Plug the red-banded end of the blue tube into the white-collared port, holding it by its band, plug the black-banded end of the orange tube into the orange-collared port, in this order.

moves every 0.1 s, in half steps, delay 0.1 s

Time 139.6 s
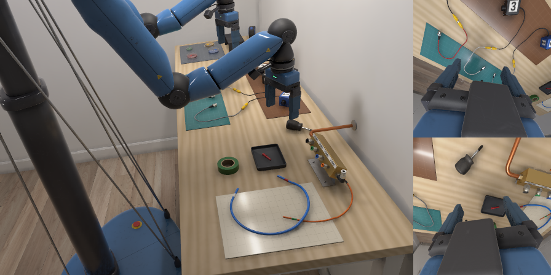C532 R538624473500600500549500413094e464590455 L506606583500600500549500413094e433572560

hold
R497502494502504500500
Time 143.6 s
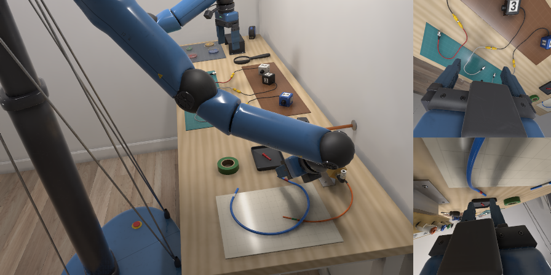C532 R533645428471571565409500459035e481576421 L506606583500600500549500413094e433572559

R498528502
R500518500
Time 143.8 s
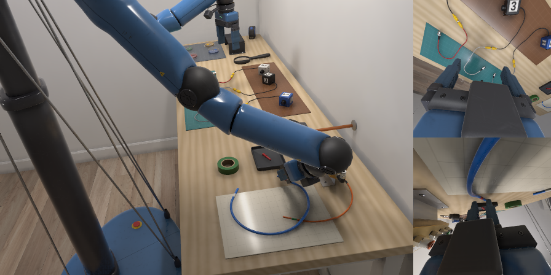C532 R532649429471570565409500459020e483574420 L506606583500600500549500413094e433572559

hold
hold
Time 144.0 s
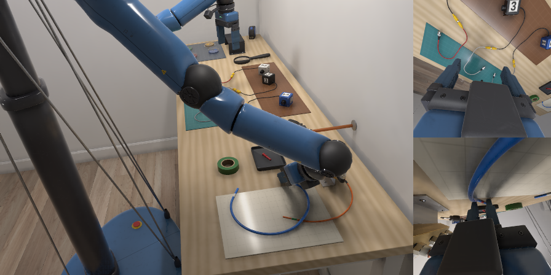C532 R532650429471570565409500459020e484573420 L506606583500600500549500413094e433572559

R500502500500500500480
hold
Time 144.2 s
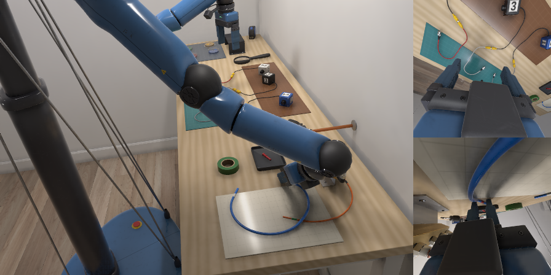C532 R532650429471570565409500459020e484573420 L505606583500600500549500413094e433572559

hold
hold
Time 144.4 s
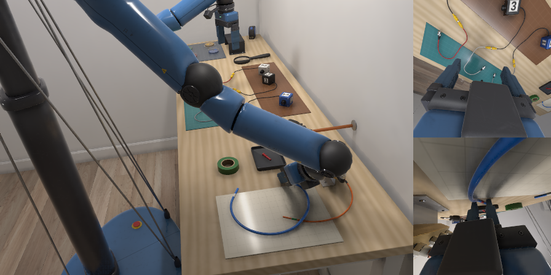C532 R532650429471570565409500459010e484573420 L505606583500600500549500413094e433572559

hold
hold
